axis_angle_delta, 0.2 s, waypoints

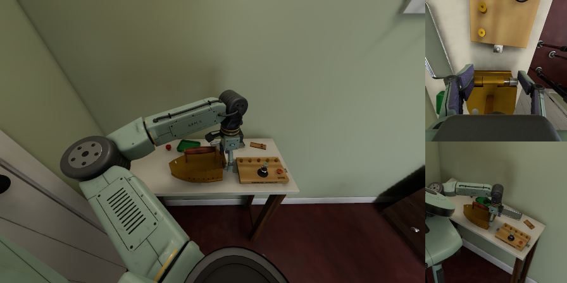R 619 119 81, 0 0 -100, -87 -49 0, 86. Base. Camera 234 31 520, 70 28 -66, 37 -93 0

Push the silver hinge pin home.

position: 0.4 0.1 0.2; rotation: 0.55 -0.82 -0.16 0.3; gripper: 6.2
base: 0.1 0.0 0.0
